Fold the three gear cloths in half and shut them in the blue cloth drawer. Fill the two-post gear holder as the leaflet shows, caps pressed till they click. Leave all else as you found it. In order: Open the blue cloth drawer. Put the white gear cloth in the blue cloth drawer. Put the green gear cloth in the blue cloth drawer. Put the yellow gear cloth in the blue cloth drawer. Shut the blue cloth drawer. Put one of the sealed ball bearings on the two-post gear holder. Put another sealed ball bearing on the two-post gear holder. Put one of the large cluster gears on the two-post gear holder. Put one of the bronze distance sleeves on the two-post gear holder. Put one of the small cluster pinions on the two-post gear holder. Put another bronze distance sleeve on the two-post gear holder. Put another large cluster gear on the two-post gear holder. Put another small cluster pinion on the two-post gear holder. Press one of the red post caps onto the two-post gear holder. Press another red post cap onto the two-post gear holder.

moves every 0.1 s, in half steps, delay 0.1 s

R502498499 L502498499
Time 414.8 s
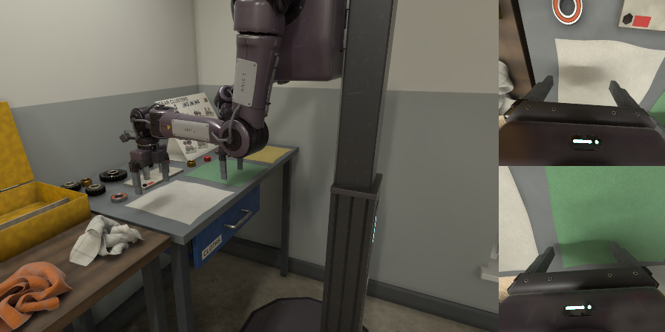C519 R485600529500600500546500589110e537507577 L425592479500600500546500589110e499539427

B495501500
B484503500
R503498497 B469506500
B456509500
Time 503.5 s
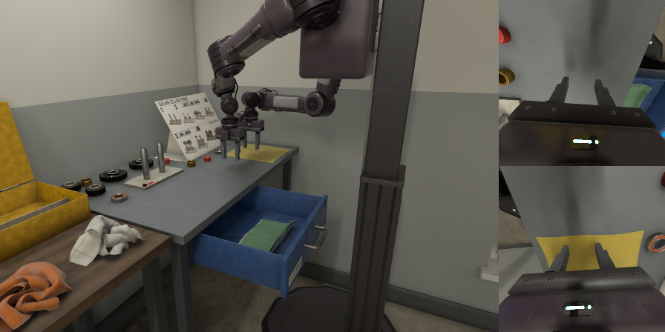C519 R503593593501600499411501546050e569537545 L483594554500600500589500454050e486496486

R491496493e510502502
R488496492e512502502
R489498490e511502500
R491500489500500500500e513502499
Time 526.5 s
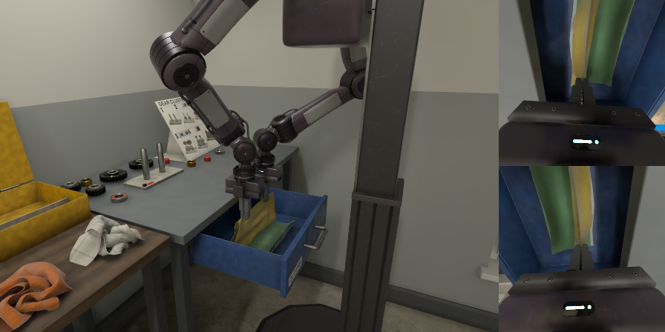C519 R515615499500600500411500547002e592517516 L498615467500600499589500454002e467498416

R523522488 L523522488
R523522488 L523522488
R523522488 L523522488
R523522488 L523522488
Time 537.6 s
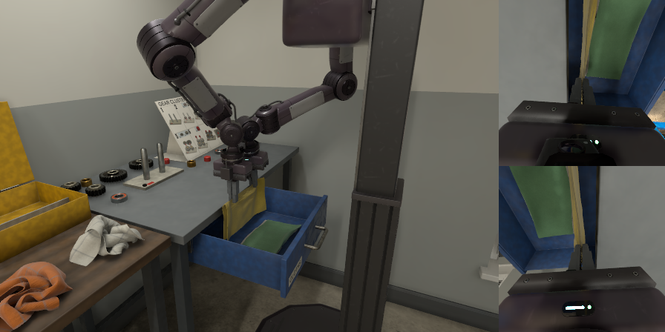C519 R505602504510598518411500546002e580518524 L489602472500600500589500454002e462492414

R502504499 L502504499
R502508499 L501510497
R504512498499502503500 L503514497
R507516497497502503500 L505516496
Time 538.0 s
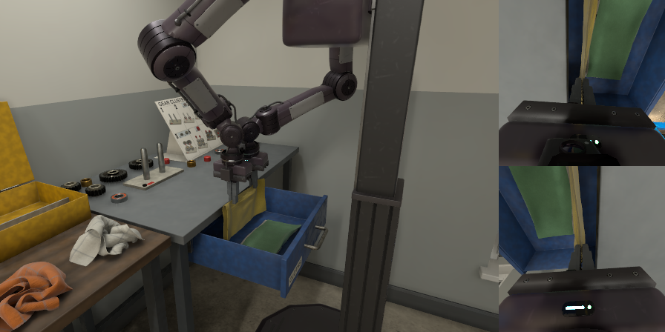C519 R505604504510598518411500546002e579518523 L488604472500600500589500454002e462493414

R513518494 L510516493501500502500
R518516490 L518516490
R519516489498500501500 L519518489
R518518492 L518518490
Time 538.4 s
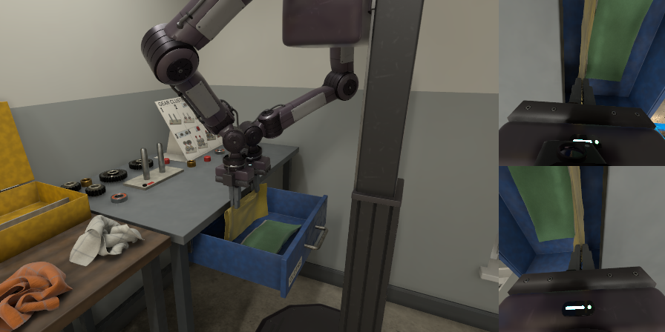C519 R507607503508598517412500547002e581518523 L490607471500600500589500454002e464495414

R518518492 L518516490e505506507
R520518491 L518516490
R520518491498500501500 L518518490
R518516490 L519518489
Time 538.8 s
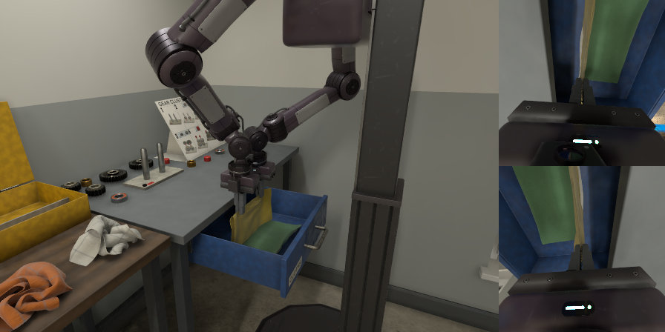C519 R511611501508598516411500546002e582518523 L494611469499600500589501454002e465496415

R518516490498500501500 L519516489
R518516490 L518516490
R518518492498500501500e509500492 L518518490
R518518492e509500490 L519518489
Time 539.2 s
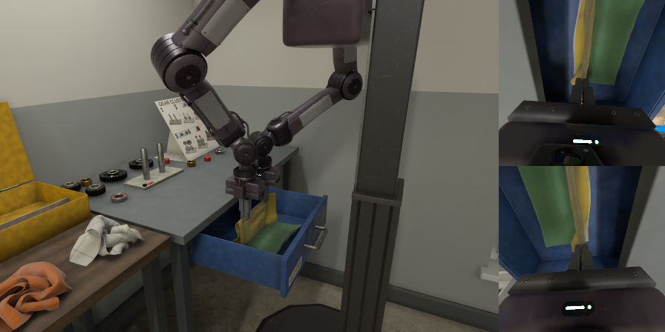C519 R515615499508599514411500546002e584518522 L498615467499600500589501454002e467499415

R519518489 L519518489
R518516490499500503500 L518516490
R518516490 L518516490
R520516491 L519516489
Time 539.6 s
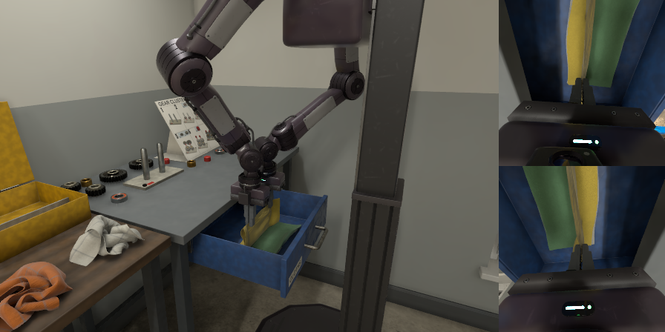C519 R518619497507599513412500547002e585518521 L502620465499600500589501454002e470501415

R519516489498500501500 L519516489
R519516489496500502500 L519516489
R521514489 L521514489
R522514490498500501500 L519514489
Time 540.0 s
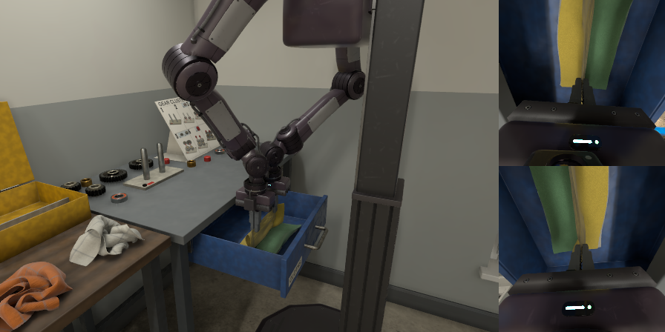C519 R522623495506599511411500546002e587518520 L506623463499600500589500454002e472503415

R522514490496500502500 L520514491
R519514489 L521514489
R519514489498500501500 L519514489
R519514488496500502500 L519514489
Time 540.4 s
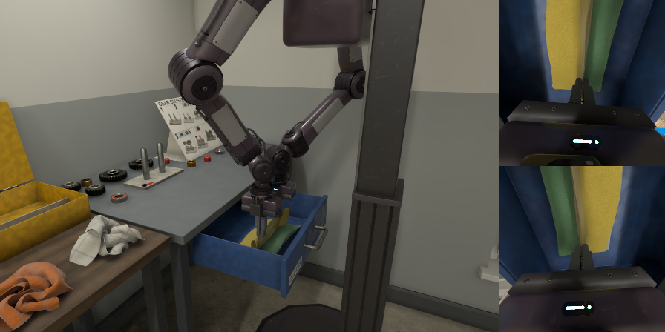C519 R527627493505599509411500546002e589517519 L510627461499600500589501454002e475505415

R521514489 L521514489
R521514489497500503500 L521514489
R521514489 L519514489
R519514489498500501500 L520514491e510506509
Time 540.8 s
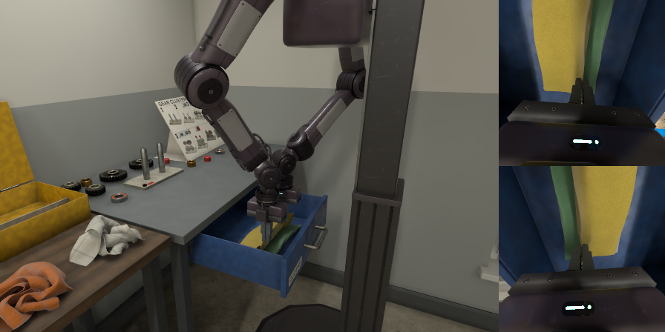C519 R531630490503600507411500546002e590517519 L514630458499600500589501454002e478507415

R516512491496500502500 L518512490
R514510492 L514510492
R511508495 L511508495
R507504497 L509504496
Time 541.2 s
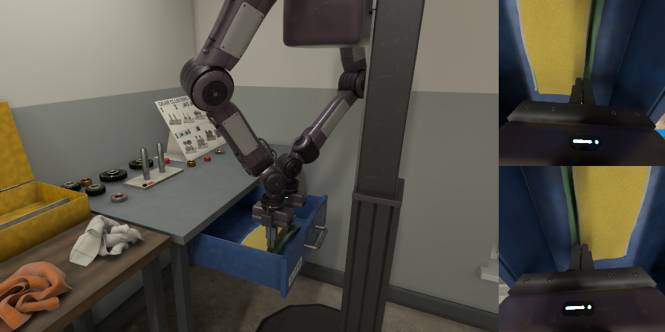C519 R534633488502600505411500546002e591517518 L518633457499600500589501454002e480509416

R504502498
L501500497
hold
hold
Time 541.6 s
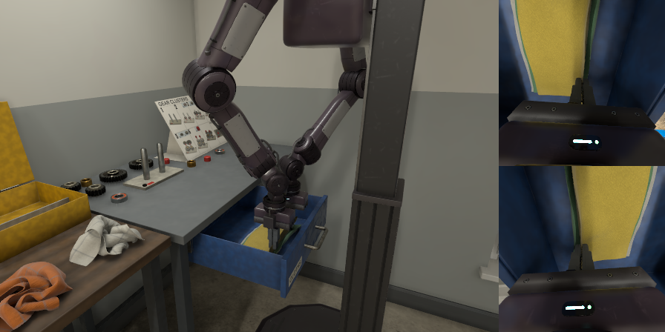C519 R535634488502600505411500546002e591517518 L519634456499600500589501454002e481509416

R502498499500500500516 L500500500500500500516
hold
R502500499
hold
hold
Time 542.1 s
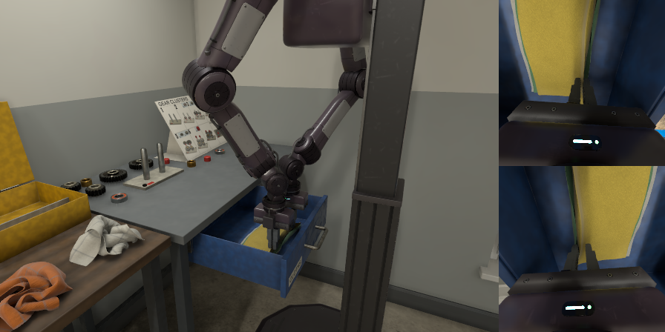C519 R536634488503600505411500546018e591517518 L519634456499600500589500454012e481509416

hold
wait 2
R507496497498500501500 L511496495
R514494492496500502500 L521490489
R521492489495498504500 L528482484
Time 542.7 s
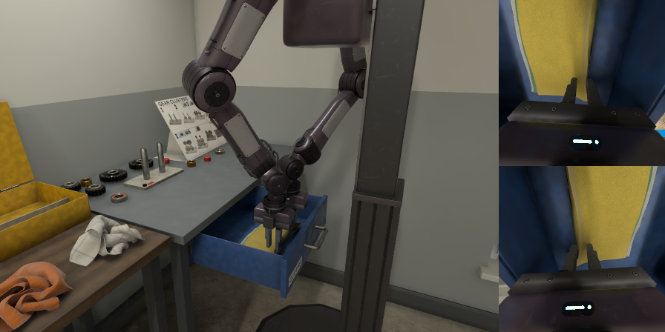C519 R536633488502600504411500546018e592517518 L519634456500600500589500454018e481509416

R525488487493498505500 L526474484
R520480491494500502500 L514458487
R515470495496500502500 L500444489
R509464500 L484442489499500498500e461472475
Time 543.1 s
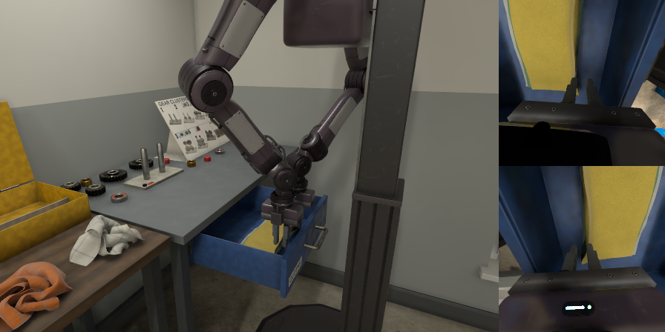C519 R540630485500600500411500546018e597515520 L524627453499600500589501454018e479508412

R508462503 L474446485e459468476
R509460507 L471446482
R515460509 L472446481
R517462510 L472446481
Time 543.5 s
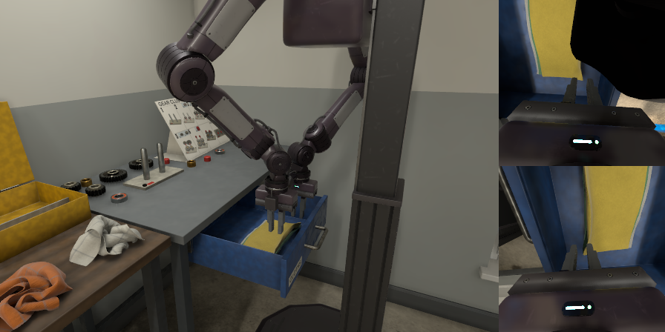C519 R542622486500600500411500546018e603512524 L519615450500600500589500454018e470501406

R517464510 L469446485500500500503
R516464511 L464452487
R517464510 L461460491500500500509
R517464510 L451470497e477468486
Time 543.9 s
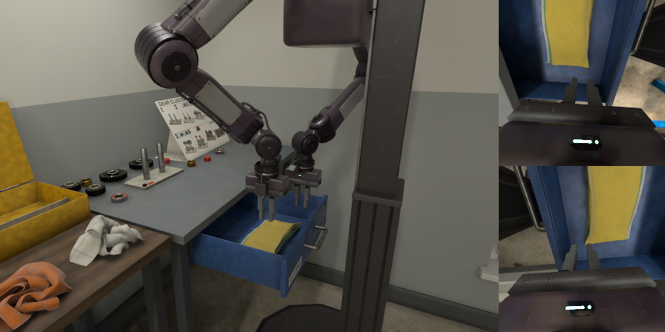C519 R545614489500600500411500546018e609508528 L512603446500600500589500454018e464494398

R520466511500500500497 L442480503500500500517
R526474510502500504500 L440484507
R531484506503500507500 L440484508500500500524
R537492504506500508500 L440484508
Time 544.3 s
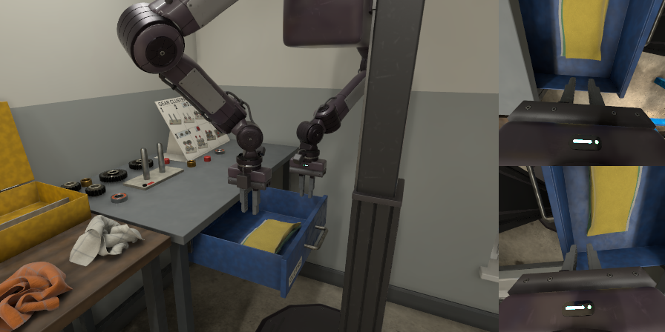C519 R550607491499600500411499546018e614503533 L500598447501600500589500454031e460487394

R538496503507500510495 L440484507498500501507
R538498503505500511500e513482514 L438484507
R539498505505500511500 L440486507501500502507
R543498503507500510500 L438484507e486474497
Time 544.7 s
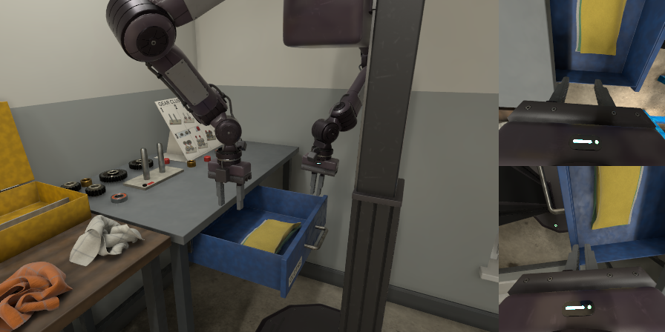C519 R558605492491600504411490545010e616498538 L486595449500600499589499454049e457482393

R543498503507500510496 L440484507500500500507
R541498504507500510500 L440484507
R538496503505500511495 L442484508500500500505
R534498503504500509500 L449486507
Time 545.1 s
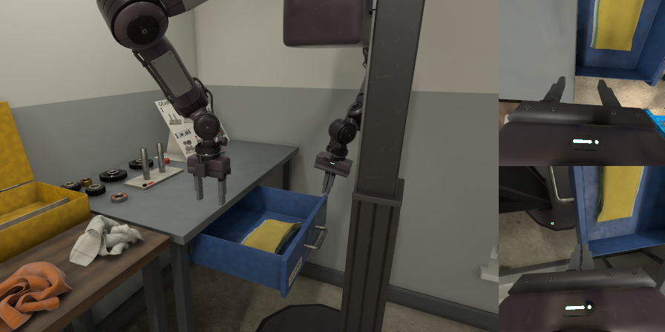C519 R566605493483598508413482545002e619495540 L472591451500600500589500454063e454477392

R529500503505500507500 L459488505
R522498501505500507500 L470490502
R513498501 L481494502
R509500500501500502500 L492498501
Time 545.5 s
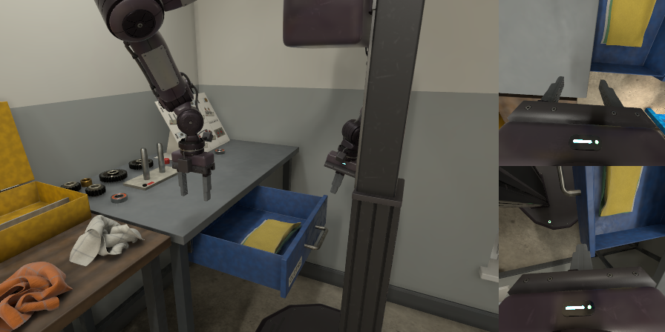C519 R572605494477597511414475544000e621493539 L463589452500600500589500454068e453475392

L498498501
hold
hold
R495498498497506499510
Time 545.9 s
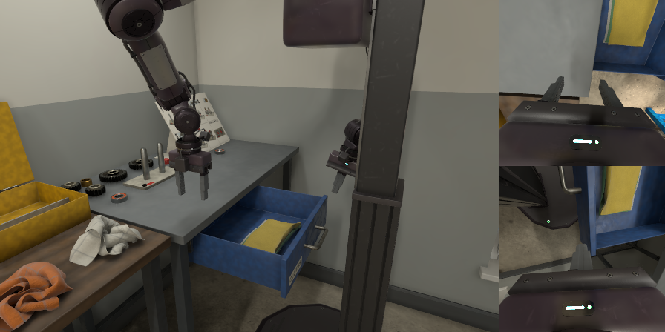C519 R573605494477597512414474544000e621493540 L461588452500600500589500454068e453475392

R489498496497510497508
R482496495497516497500
R476496495496522495512
R473496494493524494500
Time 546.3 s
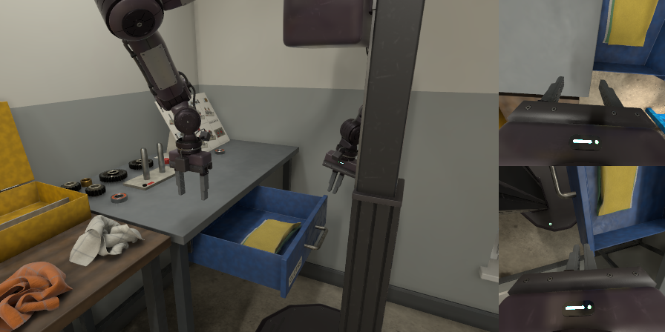C519 R570604493480597511418477553010e621494539 L461588452500600500589500454068e453475392

R471496493493526494511
R471496493493528494500
R469494494493528494517
R469494494493528494500
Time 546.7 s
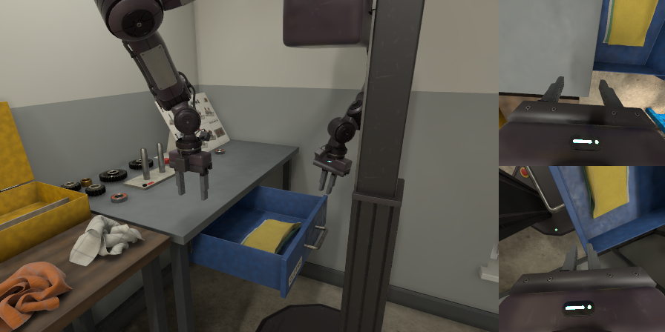C519 R564603492486599510430484569023e620496536 L461588452500600500589500454068e453475392

R471494493493528494506
R471494493492528492500
R468496492491528493505
R468496492493528494500
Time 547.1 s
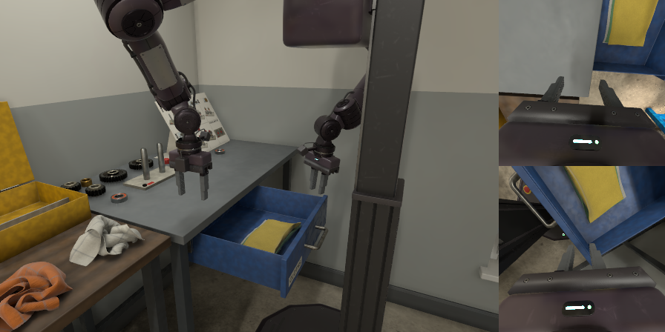C519 R556602491493600506446491584034e620498531 L461588452500600500589500454068e453475392

R471494493493528494506
R471496493493528494500
R470498491493528494504
R469504489495528498500
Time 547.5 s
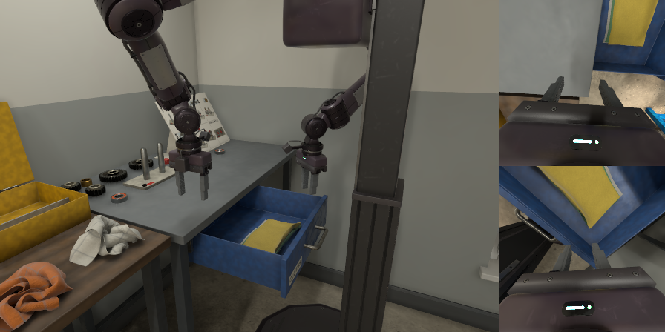C519 R549601489499600501465498594044e620501523 L461588452500600500589500454068e453475392

R470510487497528499504
R472512486500528500500
R472514486500530500505
R472516486500530500500
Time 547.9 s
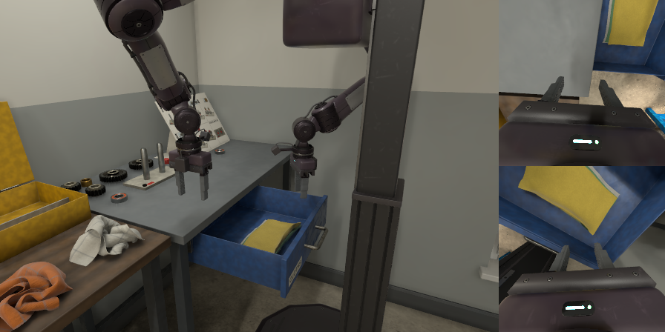C519 R543604486500600500486500599053e617505514 L461588452500600500589500454068e453475392

R472516486500530500504
R472516486500530500500
R472514486500530500504
R472514486501528502500
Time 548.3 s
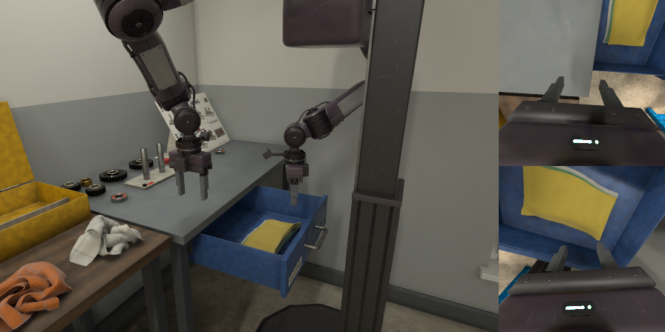C519 R536608483501600500510500600061e611509505 L461589452500600500589500454068e453475392

R472516486501528502505
R472516486500530500500
R472516486500530500504
R475520487500528500500
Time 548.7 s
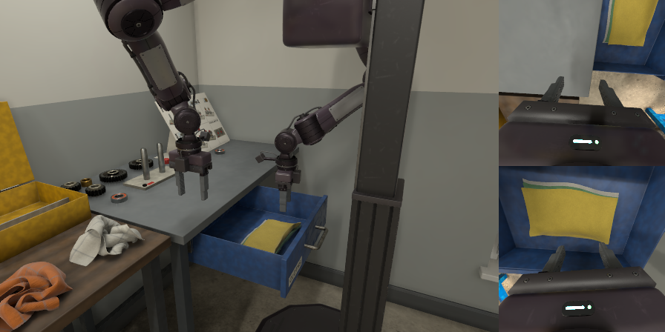C519 R529611480500600500532500595070e605512498 L461588452500600500589500454068e453475392

R478528490500526500500
R486548493500516500500
R497566497
R502566499
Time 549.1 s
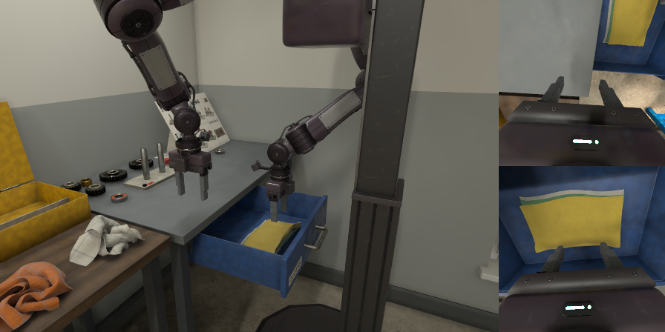C519 R525620478501600500546500589070e597513491 L461589452500600500589500454068e453475392

R504556500
R504540500
R504528500
R502514499
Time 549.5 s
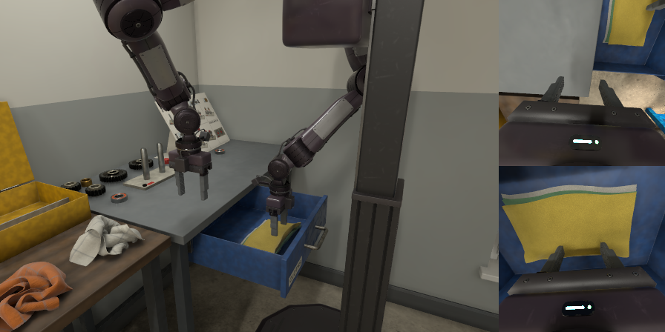C519 R525631478501600500546500589070e590515489 L461589452500600500589500454068e453475392

hold
hold
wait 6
R504500500
R506502499
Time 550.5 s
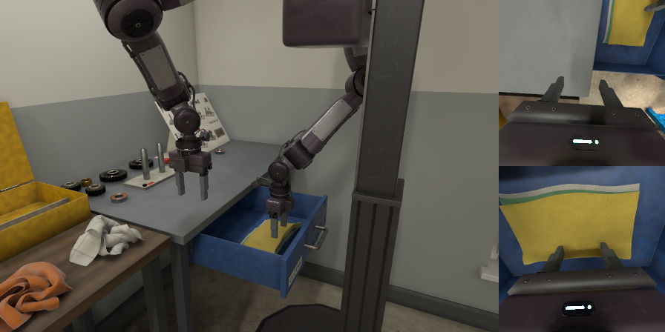C519 R525633477500600500546500589070e588515489 L461589452500600500589500454068e453475392

R508504499
R510504498
R510504498
R510506498
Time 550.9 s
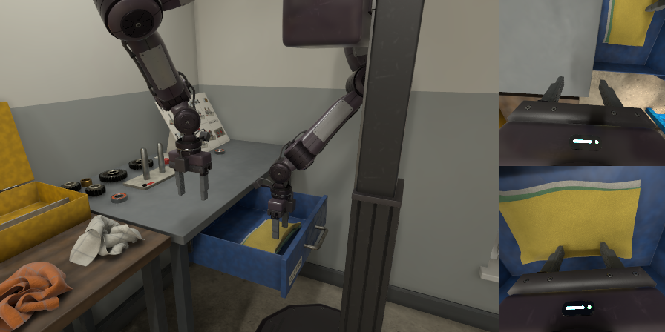C519 R527633477500600500546500589070e589515489 L461589452500600500589500454068e453475392

R512506497
R511506495
R511504495
R510504498
